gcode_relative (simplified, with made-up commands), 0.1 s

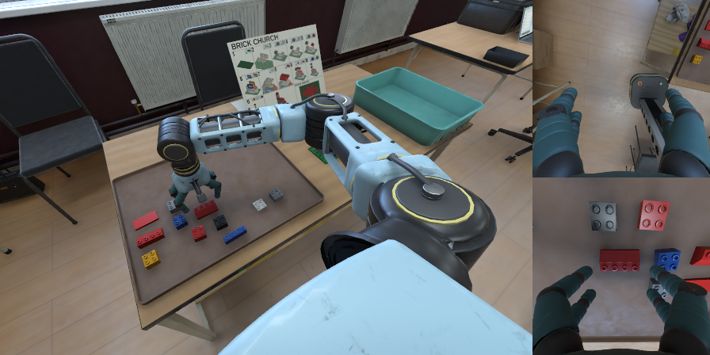R 489 -161 55, 8 -2 -100, 22 98 0, 75, tips 19 -45 131, 19 45 131, -19 45 131, -19 -45 131. L 397 339 314, 0 0 -100, 0 -100 0, 112, tips 19 66 131, 19 -66 131, -19 -66 131, -19 66 131. Head -44 50. Camera 109 -53 556, 46 -45 -77, -70 -72 0

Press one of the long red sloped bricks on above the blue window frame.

T1 G91 G1 X0.0 Y0.0 Z0.0 A0.0 B0.0 C0.0 S74.9
